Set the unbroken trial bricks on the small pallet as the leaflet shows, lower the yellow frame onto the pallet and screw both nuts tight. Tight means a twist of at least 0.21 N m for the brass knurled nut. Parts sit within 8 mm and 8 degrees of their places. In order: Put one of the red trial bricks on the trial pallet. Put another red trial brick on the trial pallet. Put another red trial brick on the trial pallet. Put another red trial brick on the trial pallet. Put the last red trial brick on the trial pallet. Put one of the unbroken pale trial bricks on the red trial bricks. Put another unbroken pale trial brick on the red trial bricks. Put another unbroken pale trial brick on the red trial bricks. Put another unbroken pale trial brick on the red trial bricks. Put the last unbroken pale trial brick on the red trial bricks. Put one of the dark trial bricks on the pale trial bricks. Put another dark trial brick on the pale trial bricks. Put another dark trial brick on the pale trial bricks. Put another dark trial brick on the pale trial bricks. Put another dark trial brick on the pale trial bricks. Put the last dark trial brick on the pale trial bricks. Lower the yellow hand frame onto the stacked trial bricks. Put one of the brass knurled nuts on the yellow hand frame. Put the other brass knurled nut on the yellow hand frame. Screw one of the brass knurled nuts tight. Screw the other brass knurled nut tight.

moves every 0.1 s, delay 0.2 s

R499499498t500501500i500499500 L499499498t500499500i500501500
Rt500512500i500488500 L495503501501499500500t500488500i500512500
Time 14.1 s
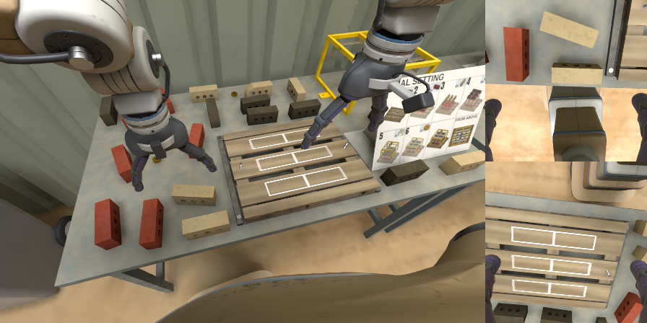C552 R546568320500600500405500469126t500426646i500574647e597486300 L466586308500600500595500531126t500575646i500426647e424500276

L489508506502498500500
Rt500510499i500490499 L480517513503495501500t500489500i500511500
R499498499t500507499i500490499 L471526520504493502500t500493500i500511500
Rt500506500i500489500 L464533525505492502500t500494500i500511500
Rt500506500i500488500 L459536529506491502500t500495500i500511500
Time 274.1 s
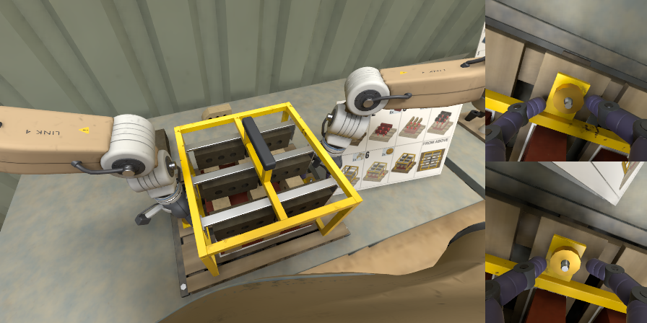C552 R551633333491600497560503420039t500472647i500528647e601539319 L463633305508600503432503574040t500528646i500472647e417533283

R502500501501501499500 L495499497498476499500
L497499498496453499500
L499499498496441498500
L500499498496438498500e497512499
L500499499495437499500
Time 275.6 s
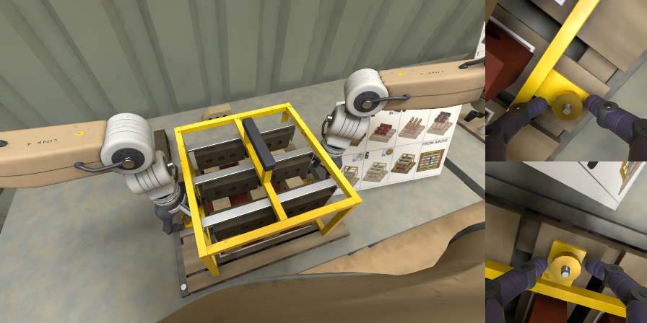C552 R552634334492600498559503419037t500473647i500527647e601539319 L462634304507600503445506417037t500527646i500473647e412546281

Rt500503499i500496499 Lt500496499i500505499
R500498498t500508497i500490497 Lt500488496i500515495
Rt500510496i500488495 Lt500485494i500520492
R500498498500501499500i500489496 L500499499500503500500
R500498498499512499500t500510497i500488496 L500498499502522501500t500485495i500519493e503493502
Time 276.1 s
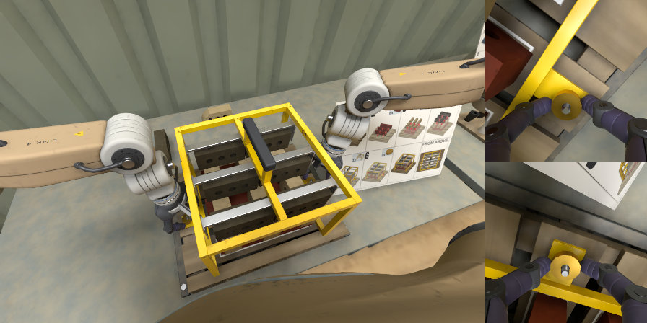C552 R552634334492600498559503419026t500478647i500521647e602539319 L462634304507600503445506417026t500523646i500480646e412546281

R499498498498526499500t500513495i500485494 L500498499504545501500t500484495
R500498498498535499500t500514495i500484494 L499498499505560501500
R500498499498536499500 L499498499505563501500t500486495i500518493e504484503
R500498498497536499500i500483494 L499498499505563501500t500488496i500516494
R500498498497537499500 L500498499505564501500t500490497i500514495
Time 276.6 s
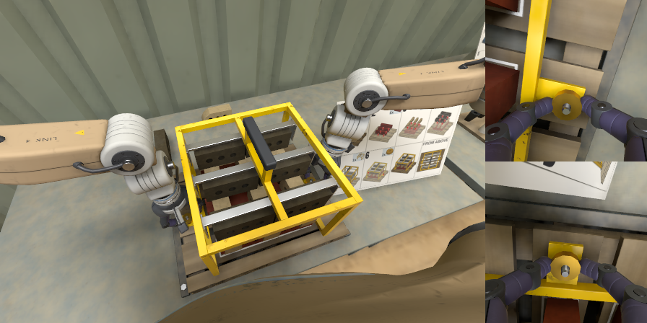C552 R552634334493600498532500405024t500479646i500520646e601540319 L462634304507600503411508456023t500521646i500481646e413542282

R499498498497536499500t500512496i500485495 L500498499505564501500t500491497i500512496
R500498498498535499500t500513495i500484493 L500498499505563501500t500492497i500511496e507485503
R500498498497536499500 L501498502506563501500
R501498498497536499500t500512496i500485494 L505498505506563500500t500490497
R500498499497536500500 L510497506506565499500t500499500i500497501
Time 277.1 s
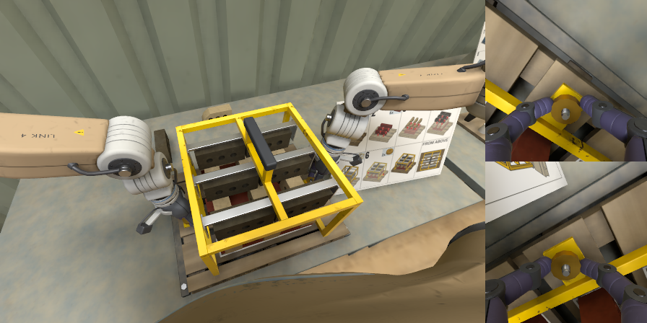C552 R552634335493600498470496405025t500479646i500520646e602542319 L461634303507600502421505561024t500522646i500481646e415535283

R501498499497535500500t500515495i500484494 L516495506505564498500i500494503e516484502
R501498499498525501500 L520495503504547498500t500506502i500492503
R503499499501493501500 L505498498500488500500t500508503i500497501
R503499499 L504498498500496500500t500511504
Lt500512504
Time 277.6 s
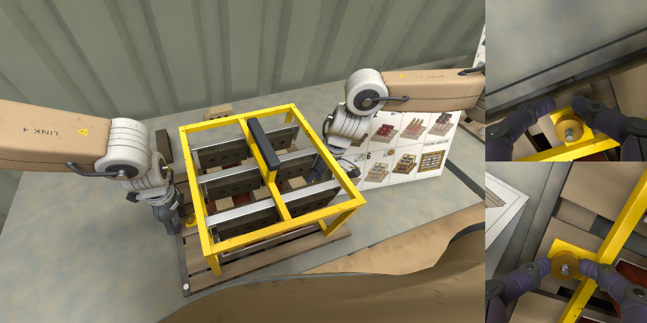C552 R554634334494600497422494437024t500479646i500519646e605544318 L458635304503600501508499600015t500513644i500481647e422528283

Rt500512495i500480492 Lt500501500
Lt500498499
Rt500507497i500485494 Lt500504499i500493500
R501498498t500502499i500496499 L499498498i500492500
R501497498t500499500i500502500 L499497498
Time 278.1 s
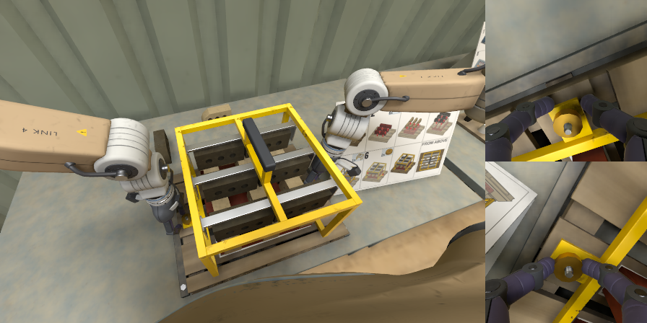C552 R552634334493600498431494428023t500482645i500521646e602543318 L457635304503600501505499600025t500522647i500480647e418528283

Rt500497500i500504500 L499497499
Rt500494500i500505500
Rt500493500i500506500
Ri500503500
Ri500501500
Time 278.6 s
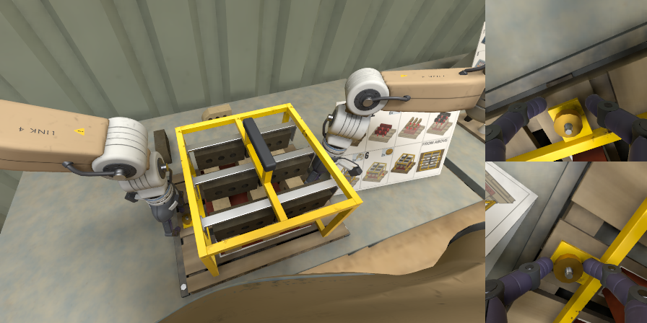C552 R553634334493600498431494428031t500478645i500525646e603543318 L456635304503600501505499600038t500528646i500473647e418528283

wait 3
Rt500499501
hold
hold
R498499499 L505498498500500499500
R497499498t500501500 L511498498501500498500t500498500i500501500
R497499498t500506498i500492498 L515498499501500497500t500495499i500506499
R498499498500500501500t500502500i500498500 L514497499501500497500t500499500i500501500
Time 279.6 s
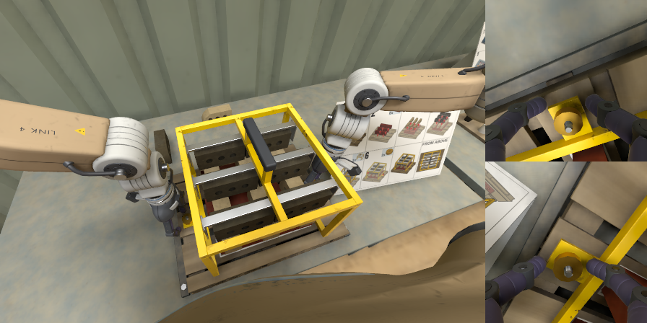C552 R552634334493600498431494427040t500472646i500528646e602543318 L458634304504600501505499600038t500528646i500473647e418528283

Rt500507498i500491498 L508497499i500501500
Rt500499501i500502501 L503498499t500502500
L500499499
Rt500496501
Rt500498500
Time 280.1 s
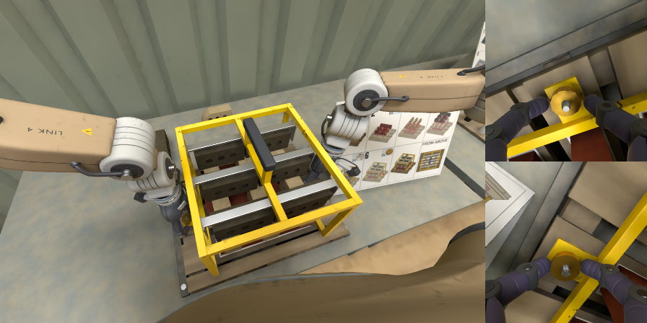C552 R552634334492600498432493427030t500476646i500523646e602544318 L462634304507600502504498600035t500526646i500475646e420529283

hold
R499498499500493500500 L499499499499488499500
R499498499501480500500 L499499499498465499500
R499498499502471500500 L499499498496446499500e494511500
R500498498503468501500 L499499498495440499500
R500498498503467501500 L500499498496439498500
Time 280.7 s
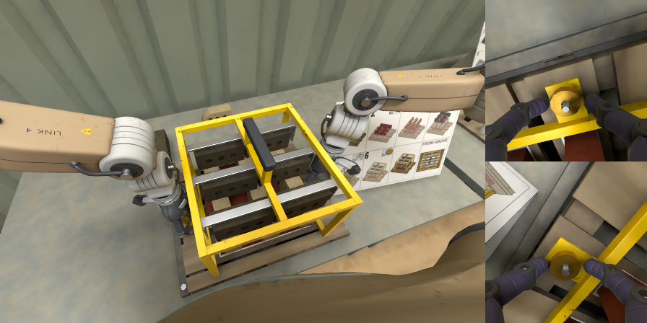C552 R552634334493600497441493420035t500473646i500525646e602543318 L462634305507600502483499599035t500526646i500475646e418530283

R500499499503467501500 L500499498496439498500
R499499499502467501500 L499499498495438498500
R499498499502468501500e497495502 L499499499495439499500e498512499
R499498498503468500500 L499499499495439499500
R500498498503468500500 L500499498496439499500
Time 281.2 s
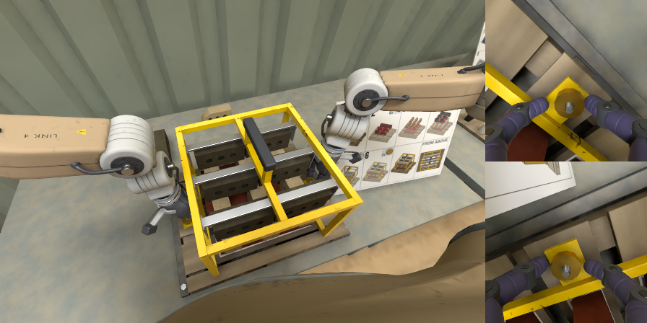C552 R552634334492600497494497400035t500473646i500525646e602542318 L463634304508600502406507533035t500527646i500475646e414538283

R500499498502468501500t500505500i500495500 L500499498496439498500t500495500i500504500
R499498499502467501500 L500499499496438498500i500504500e498512498
R499498499502482501500t500505500 L499499499497464499500t500495500i500504500
R499498499500507500500t500502499i500497499 L499499499501511501500t500498499i500502499
R500499499498528499500t500507497i500489496 L500498498504548501500t500493497i500509497
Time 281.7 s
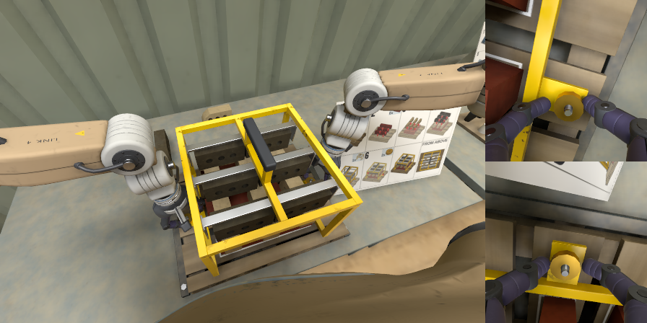C552 R552634334493600497549501413029t500477646i500522646e601541319 L463634304508600503427507432029t500524646i500478646e413545281

R500499498497536499500t500511496i500484494 L500498499505563501500t500488495i500517493
R499498498498536499500t500511496i500483494 L500498499505564501500t500484494i500520492
R499498499498536499500t500512496i500483494 L500498500505563502500e506484502
R499498499497536499500t500513496i500482494e498501501 L500498500505564502500t500483494i500519492
R500498499497536499500t500514496i500481493 L500498500505564501500i500519493
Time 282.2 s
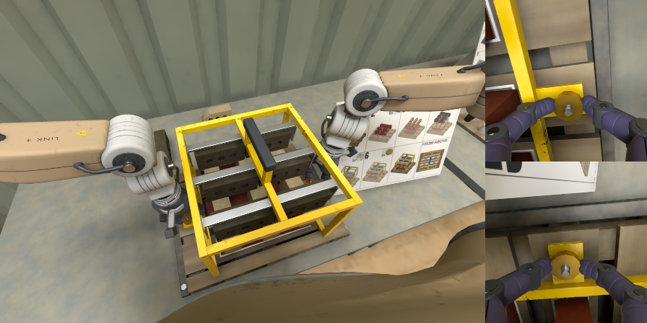C552 R552634334492600498513499401023t500479645i500519645e602542318 L462634304508600502401508490023t500522645i500483645e414541282

R500498498497536499500t500514495 L501498501505564500500t500483494i500519493
R499499499497536499500i500480492 L505497505506564500500i500519492e510485502
R500499499497536499500t500513495i500484493 L510497507506565499500t500484495i500518493e515484502
R500499499497536500500t500512496i500487495 L515496506506566498500t500502502i500491504e514482502
R501499499497536500500t500511497i500489496 L521495504505566497500t500506503i500484507
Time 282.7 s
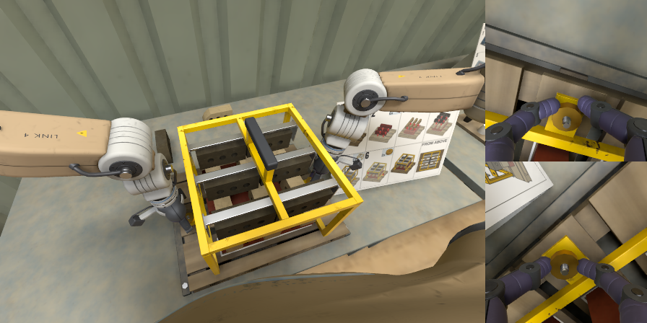C552 R553634335493600498452495413022t500479646i500517646e603544319 L460635303505600501446502584013t500518645i500488643e418533284

R501499499498529501500i500490496 L525494501504555497500t500511503i500483506
R501499498499516501500t500510497i500491497 L516496498503531499500t500510502i500494501
L505499497
Rt500506498 Lt500499500
R497498499500500500500 L497499499t500497499i500503499
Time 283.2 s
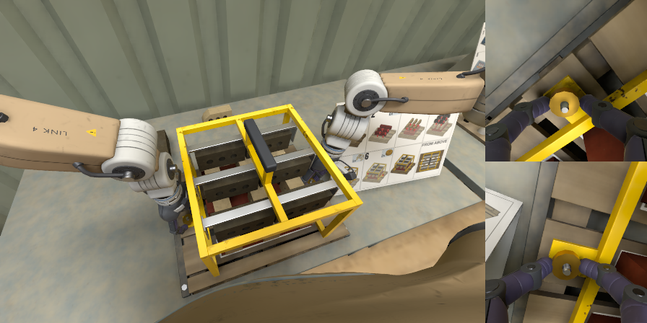C552 R552635334492600498415492448023t500481645i500520646e602545317 L463634304507600502535496594029t500522646i500477647e422527283

L498499498500500500500i500504499
Ri500490496 Lt500498500
Li500504499
L499499499i500504499
Rt500507498i500491497 Lt500502500i500501500
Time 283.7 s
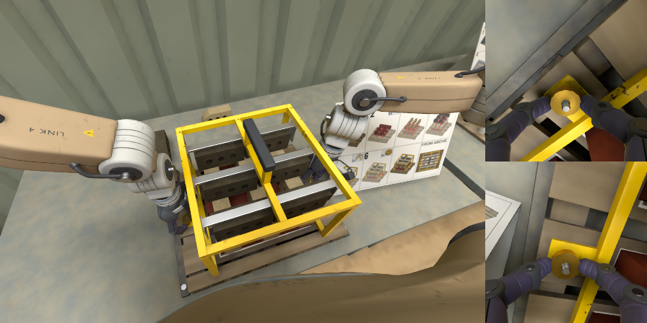C552 R551635335492600498414492449023t500479646i500519646e602545318 L462635304507600502536495593026t500521646i500478647e421527283

R499498498t500503499i500496499 L499498499t500508500i500495500
R499497498t500499500i500501500 Lt500509499i500494499
Rt500498500i500503500 Lt500505500
Rt500496500i500505500 L499498498t500501500i500497500
Rt500494500i500507500 Lt500499500
hold
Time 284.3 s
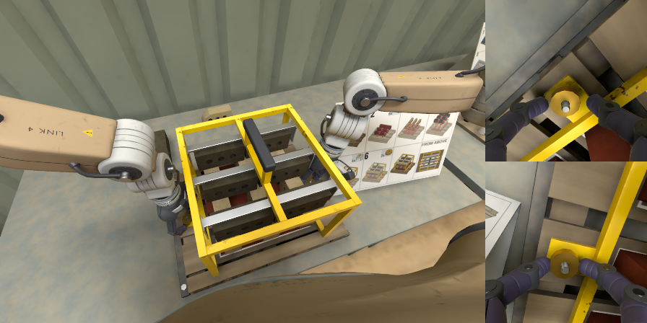C552 R551634334492600498414492449027t500477646i500520646e602545318 L462634304507600502536495593038t500529646i500474646e421527283

Rt500498500
R499498499i500503500
R499498499
Ri500503501
hold
hold
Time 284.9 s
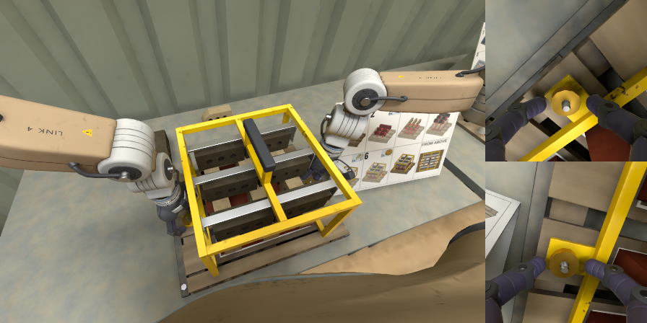C552 R551634335492600498414492449038t500472646i500526646e602545318 L462634304507600502536495593039t500528646i500472646e421526283

R500499498i500503501 L500499499
R501500498i500501500 Li500501500
R501501497500500499500t500505499i500493499 L500500499t500495499i500507499
R501501497t500511497i500485496 L500500499t500499500i500501500
Rt500516495i500477492 L500500499t500493499i500509498
Rt500497501i500505501 Lt500501501i500498501
R500498499t500494502i500508502
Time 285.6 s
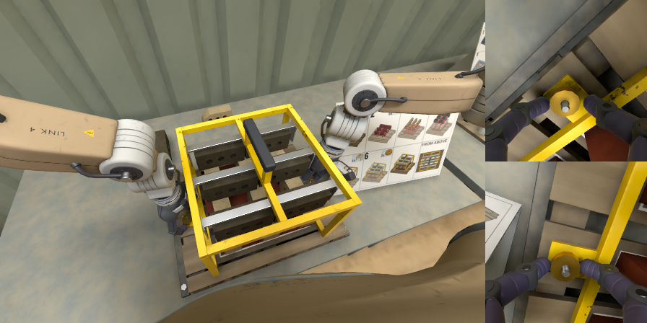C552 R552635334493600497414492449024t500478644i500519645e602545318 L462635304507600502536495593033t500526646i500476646e421527283

Rt500493502i500509502
Rt500497501i500505501 Lt500501500
Rt500500501i500501500 Li500497501
Rt500501500 Li500497500
R500498499
Li500497500
Li500499500
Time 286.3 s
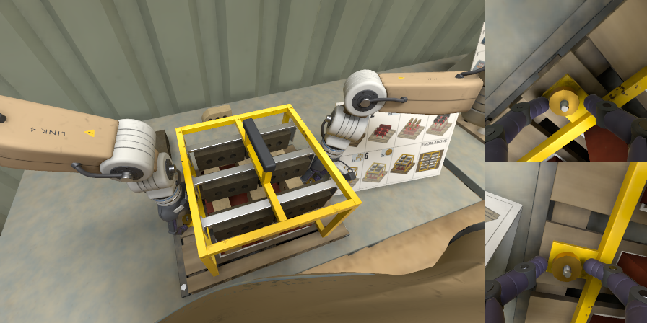C552 R552635334493600497414493449035t500473647i500525646e602545317 L462635304507600502536495593034t500526646i500475647e421527283

Li500501500
hold
R499498498501490500500 L500498499500489500500
R499498498502473501500 L500498499498470499500
R499498498503459501500t500506500i500496500 L499499498497456499500t500495500i500505500
R500498499504454501500 L499499498497451499500
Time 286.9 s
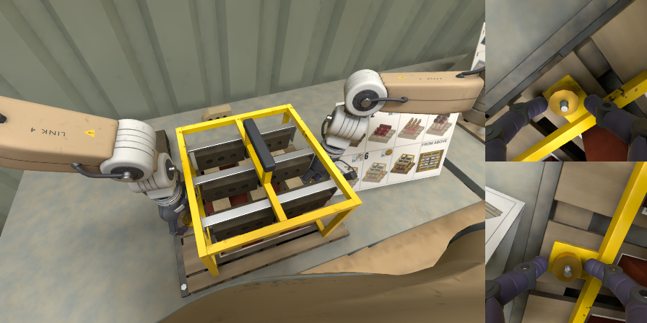C552 R552635334493600498420493441035t500474646i500526646e602545317 L463634305507600503526496596036t500526646i500474647e421527284

R499498499503472501500i500496500 L499499498498473499500t500495500i500505500
R499499499500502500500t500502499i500499500 L499499499501510500500t500497499i500504499
R499499498498526499500t500507497i500492497 L499499498503540501500t500493497i500510496e508488501
R500498498497535499500t500513495i500483494 L500498498504552502500t500489496i500515494
R499498498498536499500t500517493i500477491 L499498499504553502500t500488495i500518493e506491500
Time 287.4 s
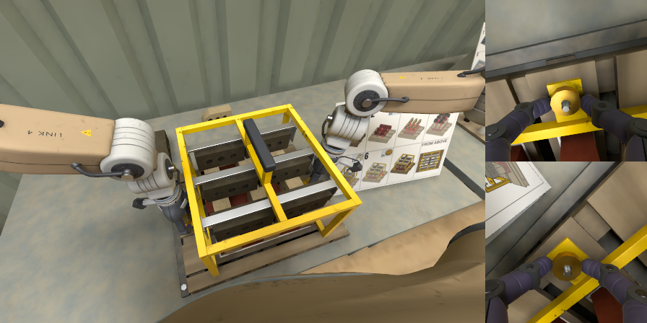C552 R552635334493600498447494416028t500478646i500522646e603544317 L463635304508600503493498600026t500521646i500479646e418531283

R499498499498536499500t500512495i500481493e497501502 L498498500504553501500t500487495i500520492
R498497499497537499500t500511497i500483494 L498498500504554501500i500521492e499501500
R499498500497536499500t500509497i500485495 L498498501505553501500e497501500
R499498500498536499500t500507498i500488496 L498498501505553501500e498502500
R500498500498536499500t500509497i500486495 L499498502505552501500e499500500
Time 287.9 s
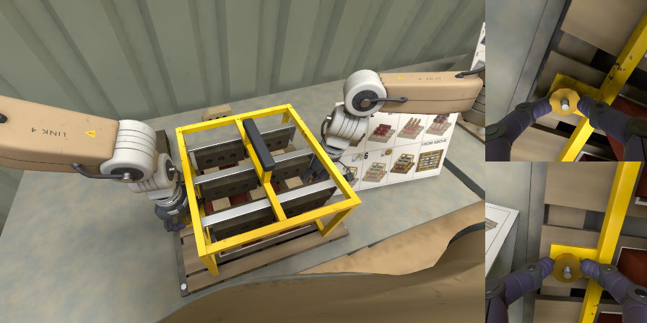C552 R552635334493600497407493465024t500480645i500520646e602545318 L463635304507600502577493564021t500518645i500480645e421527284

R500498500498536499500t500505499i500493498e500499500 L500498503505553501500t500494498i500511497e501500500
R500498500497537499500t500501500i500499500e499496501 L500498503505554501500t500499500i500501500e500501500
R500498500499518500500t500498500i500502500 L501498503503530500500t500502500i500498500
R500499500501485501500t500496500i500503500 L502498503500486499500t500503500i500497500
R500499500503459501500 L501499501497451498500
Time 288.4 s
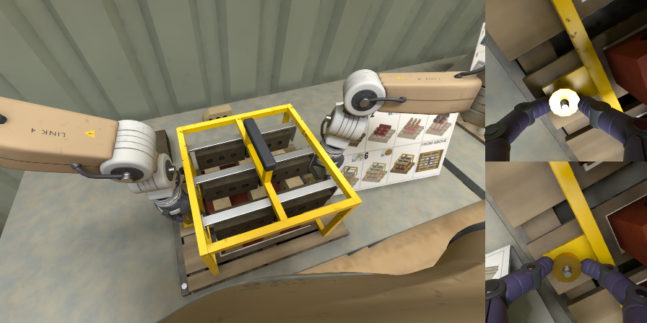C552 R552635335493600497404494526026t500479646i500522646e602545318 L462635304507600502597494478024t500519645i500478646e421528284

R500499499504449501500 L500499499496438498500
R499498497504449501500t500498500 L500499497495438498500
R500498497504449501500i500501500e498495502 L500498497495438498500
R500498498504449501500 L500499498495437499500i500502499
R500498499504448501500t500499500 L499499499496436499500t500501500
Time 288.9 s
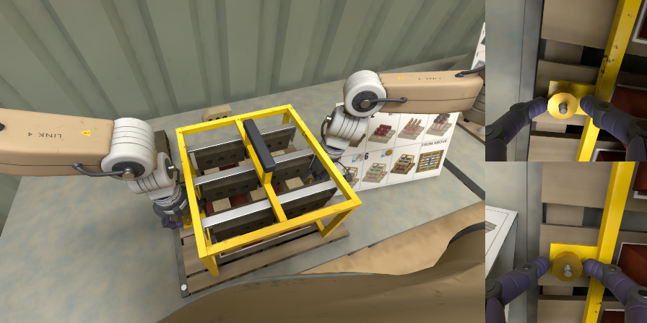C552 R552635334493600498411493455033t500475646i500524646e602544318 L463635304508600502580492560031t500522645i500475646e417533283

R499498499504448501500 L500499499496437499500t500503500i500500501
R499498498504448501500 L499499498495437499500
R499498498503449501500e498494502 L499499498495438499500i500499501e500508499
R500499498503449501500 L499499499496438498500t500501501
R500499499504449502500t500510500i500490500 L500499499496438498500t500491501i500505500
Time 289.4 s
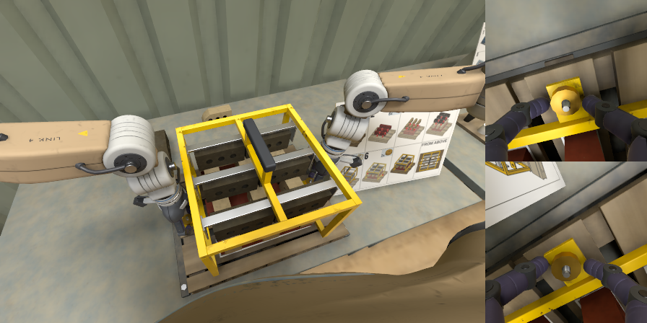C552 R552635334493600498482497402035t500474646i500525646e602542318 L463635304507600502481499598032t500525645i500476647e414541282

R499498499504448502500t500504499i500494499 L499499498495436498500e500510499
R499498499503460501500t500503500i500497500 L499499498496451499500t500501500i500505500e503500501
R499498498502479500500t500504499i500496499 L500499497498474500500t500502499i500505500
Rt500511497i500486495 Lt500493498i500504499
Rt500516494i500477491 Lt500485496i500513495
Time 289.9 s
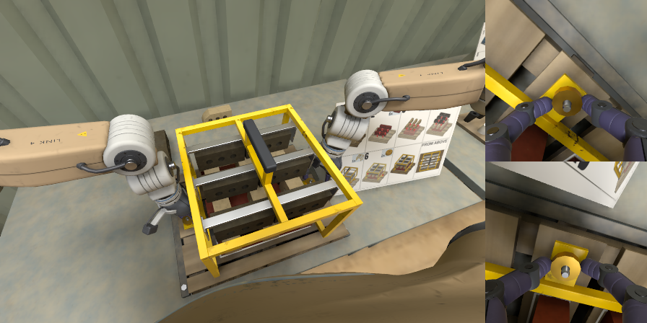C552 R552635334492600497558502418028t500477646i500522647e602540318 L462635304507600503408506539027t500523647i500480647e413545281

Rt500517493i500476490 Lt500479493i500520491
Rt500518493i500477491 Lt500478492i500523490
R500498498500504500500t500517494 L501498498500505499500t500479492
R500498498499512500500 L501498498500513499500i500523490
R500498498499518500500 L501498498501519499500
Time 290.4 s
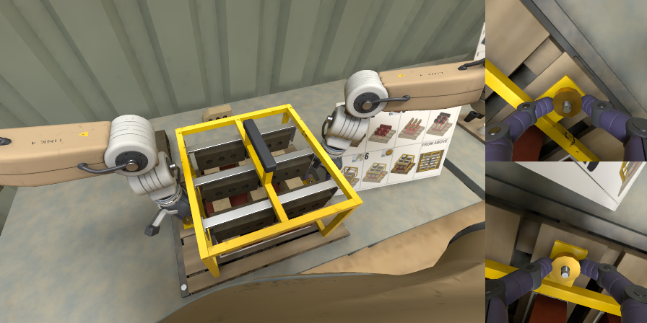C552 R552635334492600498559503419024t500479646i500520646e602540318 L462635304506600503407505537024t500522647i500481646e414544281

R500498498499521499500 L501498498502522500500
R500498498499518499500 L501498498502519500500
R500498498499513500500 L501498498501514500500
R500498498499509500500 L501498498500509499500
R500498498499507500500 L501498498500508499500
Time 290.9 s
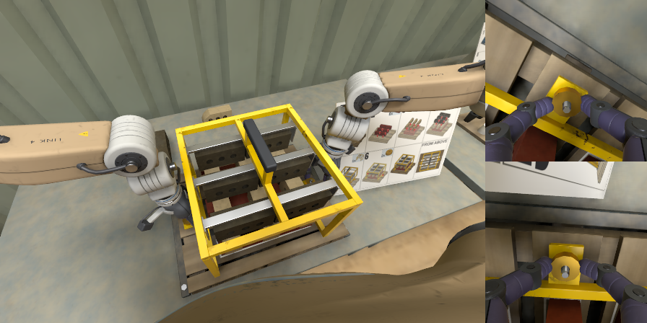C552 R552635334493600498533501405023t500479646i500519646e602541318 L462635304507600503422503563022t500520647i500481646e414543282

R499498498499507500500 L500498498501508500500
R500498498500507500500 L500498498501508500500
R500498498500510499500 L501498498501510500500
R500498499499515499500e495499503 L500498498501515500500
R500498499498519499500 L500498498502519500500
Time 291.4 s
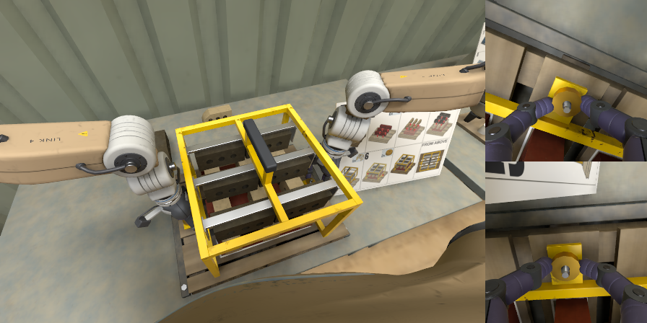C552 R552635334492600498520500402023t500479646i500519646e603541318 L463635304507600502432503573022t500520647i500481646e414542282

R500498498498520500500 L500498498502521500500
R500498498499521500500 L500498499502521501500
R500498498499521499500 L500498499501522501500
R500498498498521499500 L500498499501521500500
R500498498498521499500 L500498499502521500500e503491501
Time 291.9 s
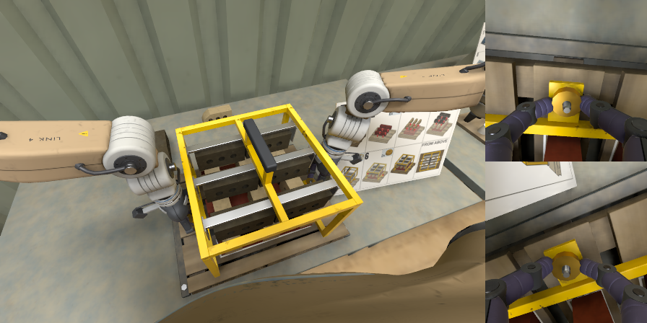C552 R552635334492600499486497401023t500480646i500520646e603541318 L463635304507600503460500592022t500520646i500481646e415540282

R500499498498521499500 L500498499502521500500
R500499498498521500500 L500498499502521501500
R500499498498521500500 L500498499502521500500
R500499498498521500500 L500498499502520500500
R500499498498520499500 L500498499502520500500
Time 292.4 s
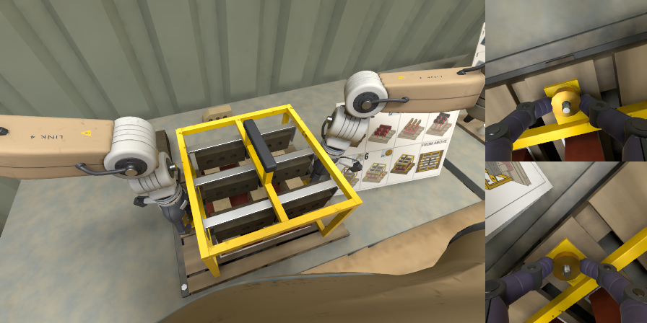C552 R552635334493600498451495413023t500480646i500520647e602543318 L463635304507600502496498600022t500520646i500481646e416537283

R500498498498521499500 L500498499503521501500
R500498498498521499500t500515494i500475489 L500498499503521501500
R500498498498521500500 L500498499502521500500
R500498498498521500500e499498501 L500498500502521500500
R500498498498521500500 L500498500502521500500
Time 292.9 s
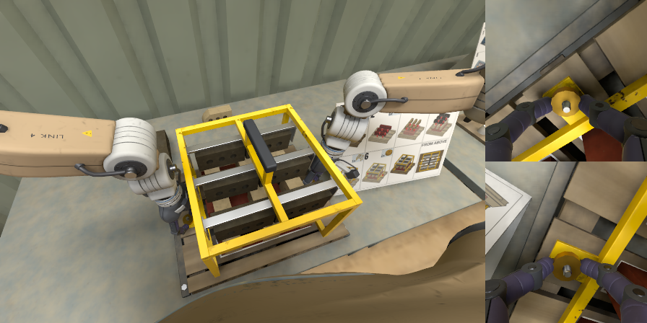C552 R552635334493600498423494437023t500481645i500520647e602544318 L463635304507600502532496595022t500519646i500481646e417535283

R500498499499521499500 L500498500503520500500
R500498499499521499500 L500498500503521500500
R500498499498521500500 L500499500503521500500
R500498499498521500500 L500499500502521500500
R500498499499517500500 L500498500502516500500
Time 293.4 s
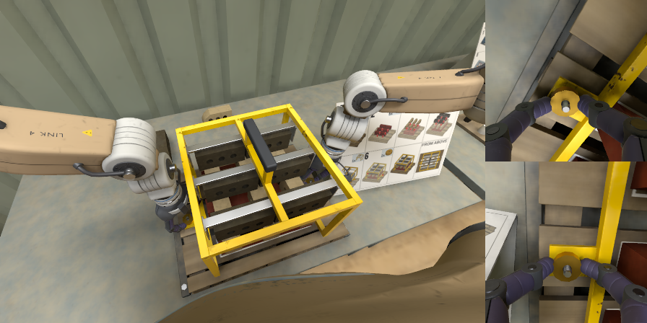C552 R552635334494600498405493469023t500481645i500520647e602544318 L463635304507600502564494577022t500519646i500480646e418532283

L500498500502508500500
R500498499500502500500
L500498500501500499500
hold
Rt500507498i500487496
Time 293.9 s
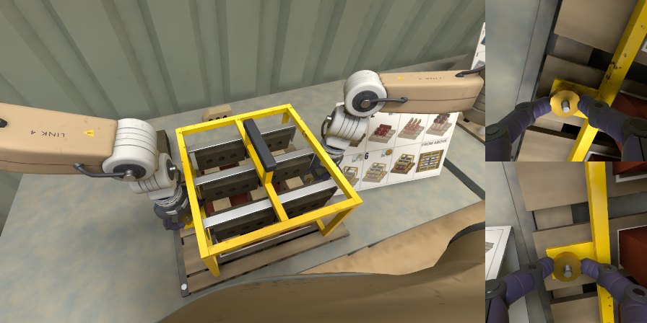C552 R552635334493600498401493488023t500481645i500520647e602544318 L463635304507600502577494563022t500518646i500480646e419531284

Rt500501500i500499500
Rt500498500i500502500
Rt500496500i500503500
Rt500496500i500503500
hold
Rt500498500i500502499
Rt500498500i500501499
